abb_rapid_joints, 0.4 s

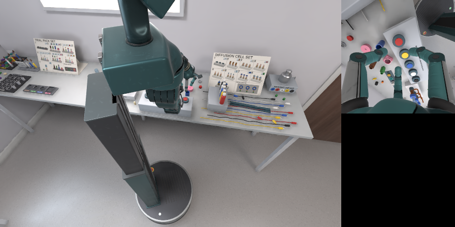R joints -67 25 105 -34 -104 -139, 302 379 227, 0 0 -100, -98 -17 0, 55, tips 0 -36 152, 31 18 152, -31 18 152. Torso joints 835. Base. Camera 10 -406 986, 13 60 -79, 97 -26 -3
MoveAbsJ [-67.3,24.9,105.4,-33.6,-103.5,-138.7], vmax, fine, tool0;
g_MoveTo 55.1;
Set_thumb [0.0,-35.9,152.3];
Set_index [31.4,18.1,152.2];
Set_middle [-30.7,17.7,152.4];
Set_torso [835.4];
Set_base [0.0,0.0,0.0];

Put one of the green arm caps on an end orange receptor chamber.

MoveAbsJ [-67.7,25.1,105.1,-33.9,-103.6,-138.5], vmax, fine, tool0;
g_MoveTo 55.0;
Set_thumb [0.0,-35.2,152.2];
Set_index [31.3,18.5,152.2];
Set_middle [-30.4,17.3,152.3];
Set_base [2.0,-0.1,-3.0];
